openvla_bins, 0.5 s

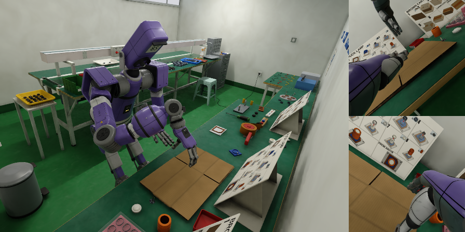R 41 170 869, -20 82 54, 75 48 -46, 96, tips 15 -11 123, 21 104 125, 4 104 125, -12 105 122. L -90 164 1110, 15 97 21, -64 -7 77, 30, tips 55 -103 75, 27 -143 97, 5 -153 102, -18 -145 97. Base. Camera 1522, 8 -88 -46

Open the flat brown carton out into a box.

192 177 143 127 130 128 236 128 132 129 128 125 129 128 126 128 128 126 128 107 159 151 129 114 120 79 128 128 128 128 128 128 128 128 128 128 128 128 128 128 128
